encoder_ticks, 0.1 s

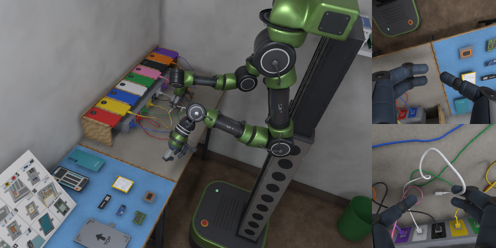R joints -25 10 84 -39 -111 -63, 493 -109 73, 8 -3 -100, 15 99 -2, 57, tips 0 -38 136, 12 37 137, -12 36 137. L joints 12 -26 133 -33 -81 -123, 328 332 162, 8 1 -100, 34 94 3, 18, tips 0 18 129, 12 -17 131, -12 -17 131. Torso joints 788. Base. Camera 76 1048 1063, 22 -70 -68, -92 -37 9
1764,2159,3009,1606,782,1327,57,0,-38,136,12,37,137,-12,36,137,2182,1754,3563,1671,1128,649,18,0,18,129,12,-17,131,-12,-17,131,788,0,0,2048

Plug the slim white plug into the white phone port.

1751,2113,3045,1599,802,1299,64,0,-42,142,12,40,143,-12,40,143,2182,1754,3563,1671,1129,650,18,0,18,129,12,-17,131,-12,-18,131,788,0,0,2048
